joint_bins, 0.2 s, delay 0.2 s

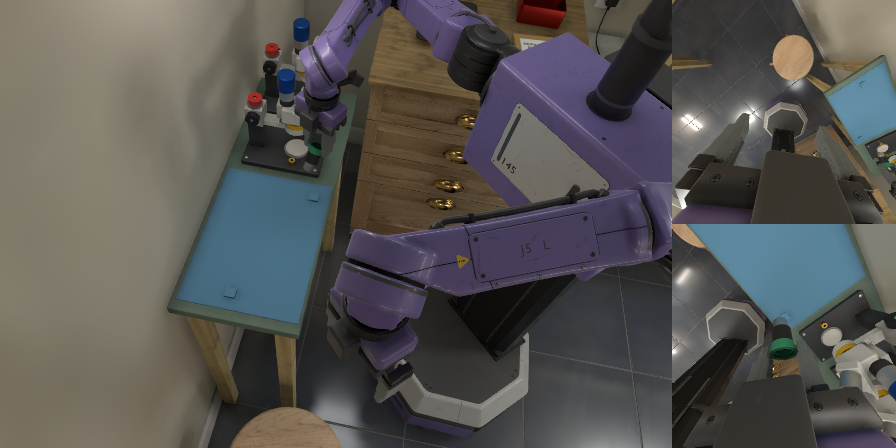R joints 98 99 84 135 -53 -113 54, 343 -362 202, 1 -1 -100, 33 -94 1, 36. L joints 144 -1 23 63 18 -101 52, 575 113 405, 0 0 -100, 0 -100 0, 94. Torso joints 787. Camera 749 259 1012, -34 -44 -83, -85 53 6

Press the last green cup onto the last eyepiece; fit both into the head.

120 135 149 132 153 92 169 70 128 128 128 129 128 128 128 255 128
